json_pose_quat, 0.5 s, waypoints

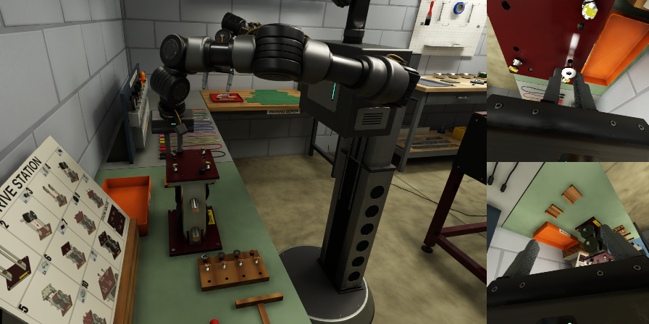R 454 -332 1123, 25 40 -88, -85 53 0, 100. L 653 121 1045, -1 -34 -94, 100 -1 0, 21. Camera 667 950 1394, -24 -87 -43, -97 24 4
{"right": {"position": [0.454, -0.332, 1.123], "rotation": [0.213, -0.468, 0.849, 0.118], "gripper": 0.100}, "left": {"position": [0.653, 0.121, 1.045], "rotation": [0.122, 0.700, 0.692, -0.125], "gripper": 0.021}}

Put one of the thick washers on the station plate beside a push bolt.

{"right": {"position": [0.455, -0.333, 1.122], "rotation": [0.213, -0.468, 0.850, 0.118]}, "left": {"position": [0.653, 0.120, 1.035], "rotation": [0.122, 0.700, 0.692, -0.124], "gripper": 0.010}}
